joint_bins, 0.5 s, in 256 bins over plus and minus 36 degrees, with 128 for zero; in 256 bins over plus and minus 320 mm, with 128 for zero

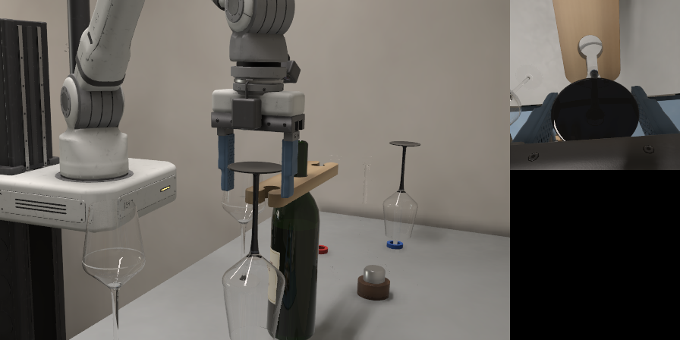R joints 36 37 81 0 62 -121, 561 -360 1076, 1 0 -100, 100 -8 1, 74. Torso joints 566. Base. Camera 802 -1058 1241, -32 93 -19, 94 33 2

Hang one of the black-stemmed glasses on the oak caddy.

117 122 146 128 116 141 150 128 128 128 128
